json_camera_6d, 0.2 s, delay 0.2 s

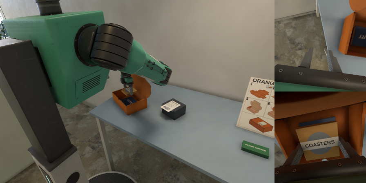R -66 -5 1238, 9 87 49, 50 39 -78, 89. L -251 -126 1361, 30 76 58, 49 40 -78, 37. Base. Camera 712, -8 -87 -49
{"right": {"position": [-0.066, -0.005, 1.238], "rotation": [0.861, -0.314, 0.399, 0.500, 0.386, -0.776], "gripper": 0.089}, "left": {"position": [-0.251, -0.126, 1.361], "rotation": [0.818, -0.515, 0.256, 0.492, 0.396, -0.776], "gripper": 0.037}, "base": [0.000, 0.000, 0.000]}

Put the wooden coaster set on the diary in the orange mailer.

{"right": {"position": [-0.063, 0.015, 1.246], "rotation": [0.865, -0.312, 0.392, 0.493, 0.391, -0.777], "gripper": 0.082}, "left": {"position": [-0.250, -0.126, 1.360], "rotation": [0.819, -0.514, 0.256, 0.491, 0.397, -0.775], "gripper": 0.037}, "base": [0.000, 0.000, 0.000]}
